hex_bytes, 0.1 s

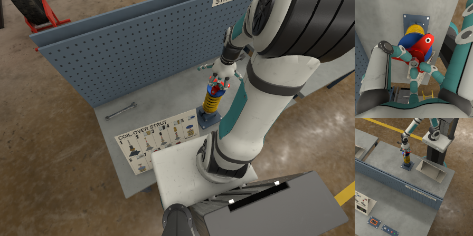R 201 629 503, -1 100 3, -37 2 -93, 26, tips 0 -21 133, 113 -37 129, 12 17 132, -12 17 132, -112 -36 130. Base. Head -19 64. Camera 983, 0 90 44, 100 0 0

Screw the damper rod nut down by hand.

80A8007FA7FF806848DBA8008277FF8008008007E27EE8018087EB800800800800800800800800800
